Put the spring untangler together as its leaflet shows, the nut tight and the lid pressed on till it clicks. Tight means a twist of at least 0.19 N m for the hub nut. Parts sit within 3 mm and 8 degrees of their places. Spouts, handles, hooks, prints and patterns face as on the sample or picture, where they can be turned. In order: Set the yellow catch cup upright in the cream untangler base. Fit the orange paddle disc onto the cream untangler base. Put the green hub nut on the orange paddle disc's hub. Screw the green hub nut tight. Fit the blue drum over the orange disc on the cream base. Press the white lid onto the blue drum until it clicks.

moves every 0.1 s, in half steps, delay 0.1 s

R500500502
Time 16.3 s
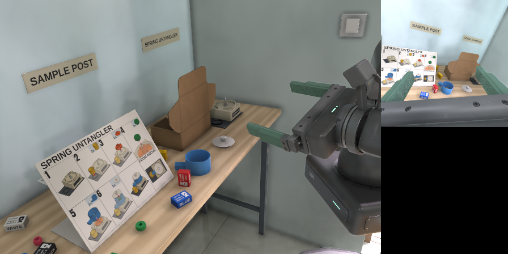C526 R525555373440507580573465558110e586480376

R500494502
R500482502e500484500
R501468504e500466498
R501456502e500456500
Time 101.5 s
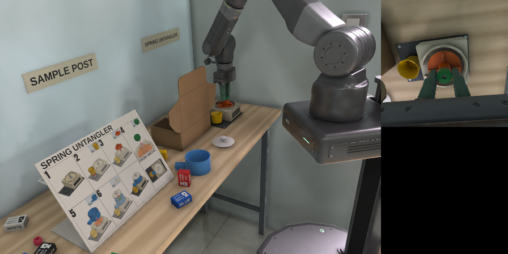C526 R523625562500600500562500579026e538486519

hold
R500498498500500500510
R500498498500498500508
R500498498500488500500
R500498498500472500500
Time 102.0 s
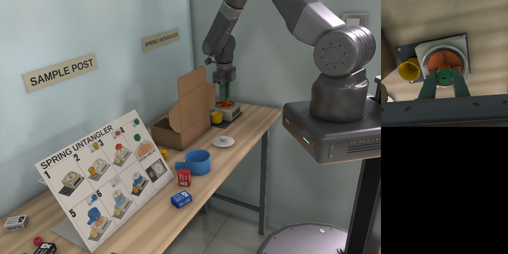C526 R523625562500600500560500580026e538486519

R500498498500438500500
R502500499500406500500
R502500499500394500500
R502498499500392500500
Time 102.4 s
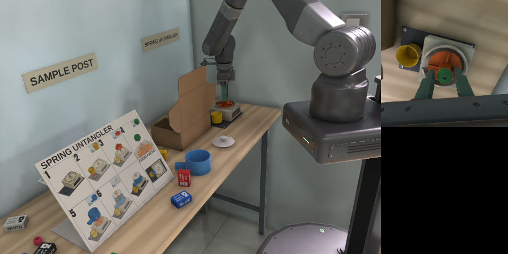C526 R523625562500600500503500600034e538486519

R500498498500390500500
R500498498500390500500
R500498498500392500500
R502498499500392500500
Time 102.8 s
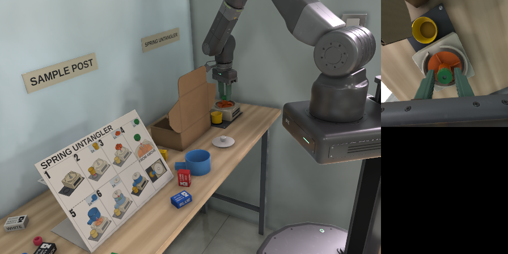C526 R523625562500600500428500569034e538486518

R502500499500392500500
R500500498500392500500
R500498498500392500500
R502498499500392500500
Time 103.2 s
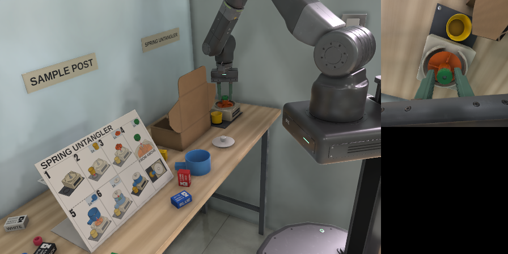C526 R523625562500600500400500494034e538486519

R502498500500392500500
R500498498500392500500
R500498498500390500500
R500498498502390500500
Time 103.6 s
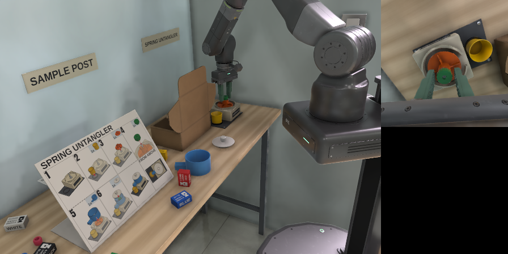C526 R523625562500600499437500422034e538486519

R502500500502392500500
R502500499500392498500
R500498498500392498500
R500498498500392500500
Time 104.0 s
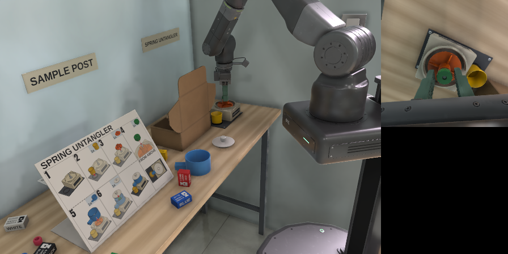C526 R523625562500600500514500401034e538486519

R502498499500392500500
R502498499500392500500
R500498498500392500500
R500498498502392500500
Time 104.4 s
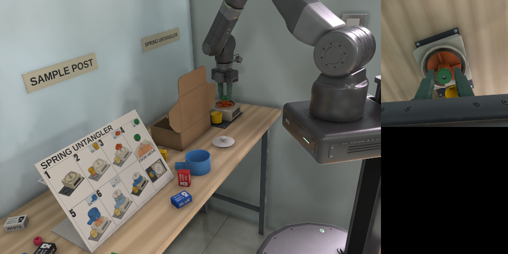C526 R523625562500600500582500443034e538486519

R500500498502390500500
R500498498500390500500
R500498498500392500500
R502498499500400500500
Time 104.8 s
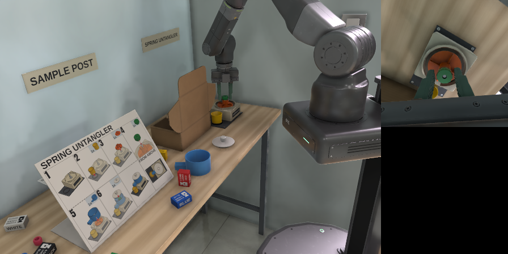C526 R523625562500600500597500523034e538486518

R502500499500438500500
R500500500500478500500
R500498498
hold
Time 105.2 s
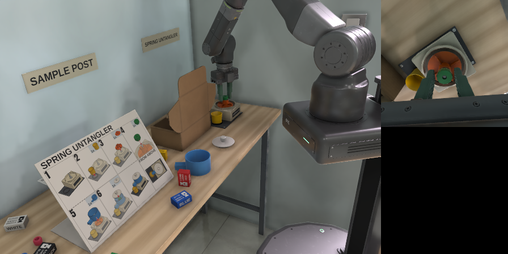C526 R523625562500600500587500549034e538486519

R502498499
hold
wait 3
R502500500500502500486
R502500500500504500500
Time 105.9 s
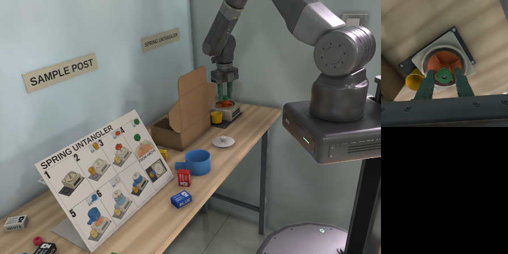C526 R523625562500600500588500548034e538486519

R502498499500512500500
R500498498500528500500
R502498499500562500500
R502498499500592500500
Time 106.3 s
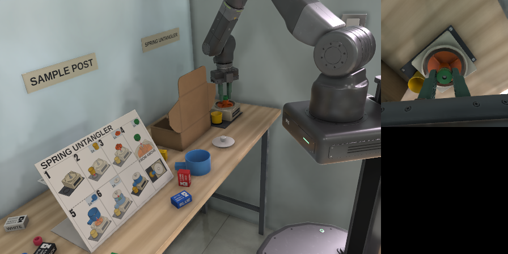C526 R523625562500600500597500525026e538486519

R502498499500606500492
R502498499500606500500
R502498499502582500500
R502498499500554500500
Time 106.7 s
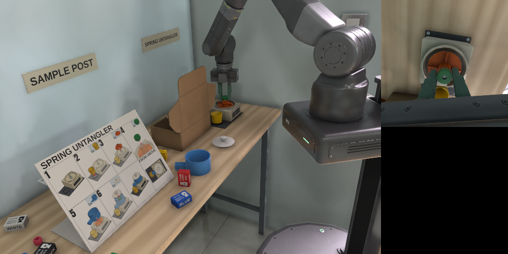C526 R523625562500600500590500457026e538486519

R502498499500544500500
R502498499500540500500
R502498499500538500500
R502498499500544500500
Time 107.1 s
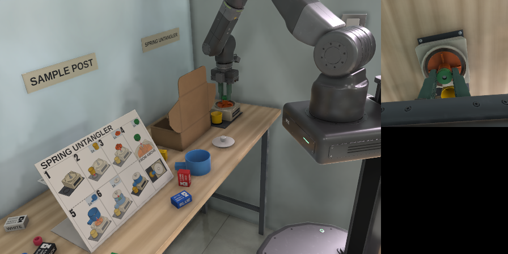C526 R523625563500600500574500433026e538486519

R502498499500570500500
R502498499500596500500
R502498499500610500500
R500498498500606500500
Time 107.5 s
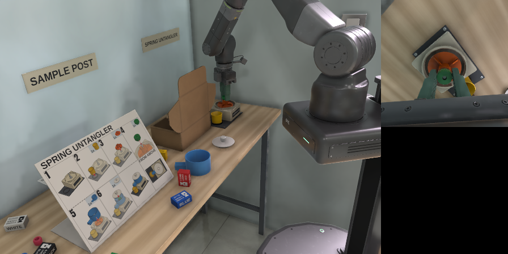C526 R523625562500600500519500402026e538486519

R500500498500580500500
R500500500500556502500
R502500500500544502500
R500500500502538500500
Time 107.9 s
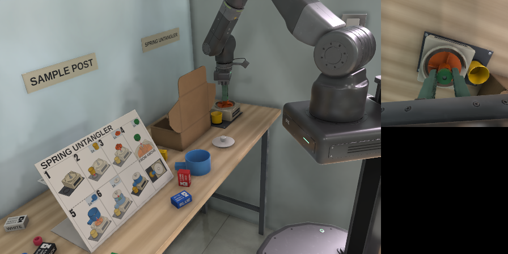C526 R523625562500600499473499404026e538486519

R500498500502536500500
R500498500500544500500
R502498500500570500500
R500498498500498500500
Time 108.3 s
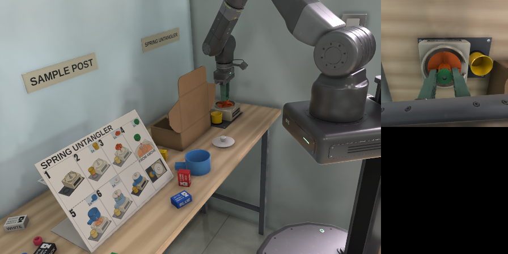C526 R523625562500600500441500420026e538486519

hold
hold
hold
R502498499500498500504
hold
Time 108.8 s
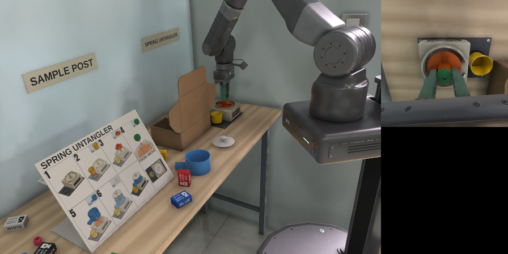C526 R523625562500600499454500411025e538486519

R502498499500508500500
R502498499500520500500
R502498499500530500500
R500498498500532500500
R500498500502524500500
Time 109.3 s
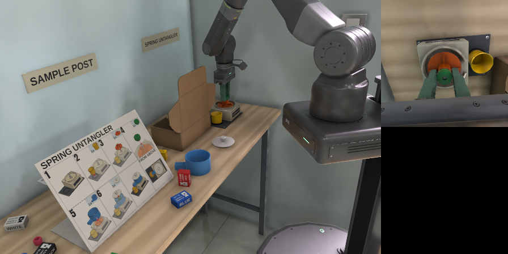C526 R523625562500600499442500419026e538486519

hold
hold
R502498499500502500511
hold
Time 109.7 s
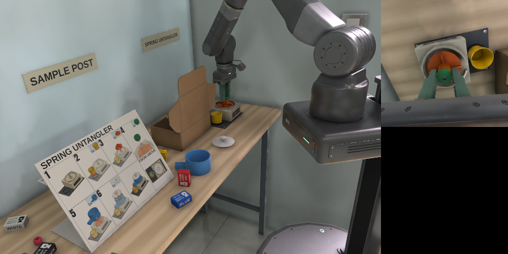C526 R523625562500600500436500423026e538486519

hold
hold
hold
hold
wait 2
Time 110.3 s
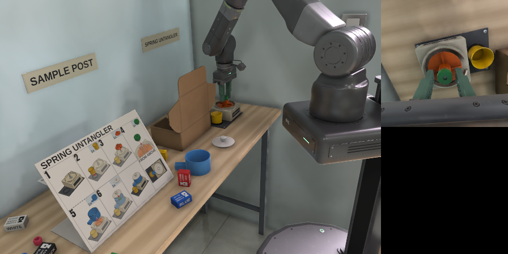C526 R523625562500600500436500423037e538486519

hold
R499498498
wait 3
R502478499
R502458499
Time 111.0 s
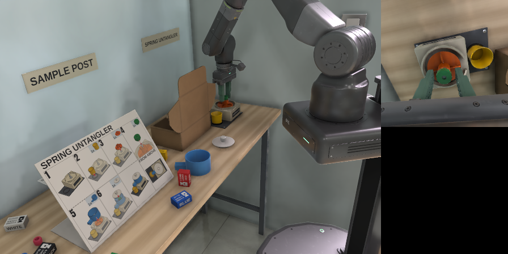C526 R523625562500600500436500423037e539485518

R505444497505504505500
R509438498508508510500
R508444500509508513500
R508458500507514512500
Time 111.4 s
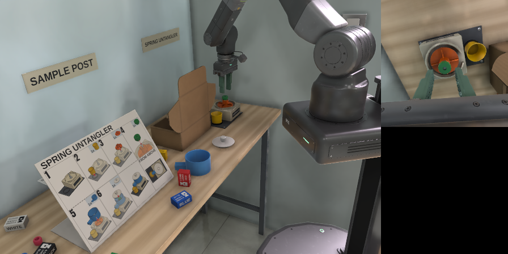C526 R524613562495600504433500426037e546475511

R504476499502548511500
R500490500496582509500
R500500498490598506500
R500500498490602506500
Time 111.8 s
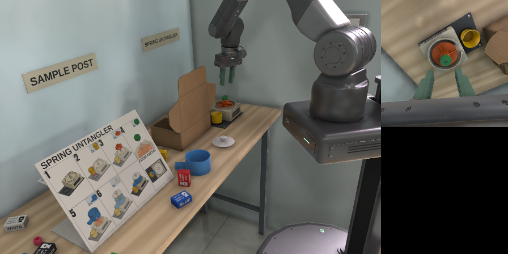C526 R524608562491599508408494462037e548473510

R500500498490602508500
R501498496490600508500
R502498499490600508500
R500498498492602508500
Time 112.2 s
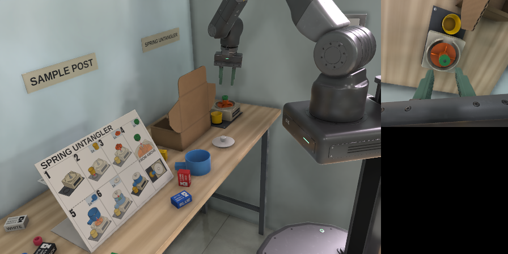C526 R524608562491599507408490537037e548473510

R500500498492602508500
R500500498490602506500
R502498499490602506500
R500498498492600508500
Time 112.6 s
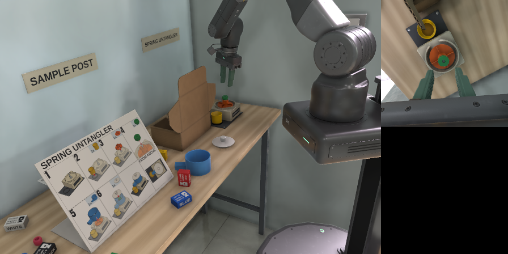C526 R524609562492599507462491592037e548473510

R500498498492600508500
R507496498492596508500
R528486496499564512500
R550472496508530518500
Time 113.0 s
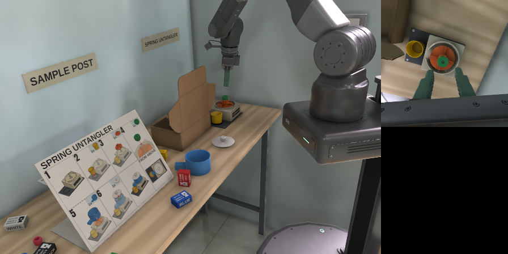C526 R525608562490599508532496595037e550471509

R569462496513516522500
R575458495515514524500
R575458495516516527500
R571460494514516526500
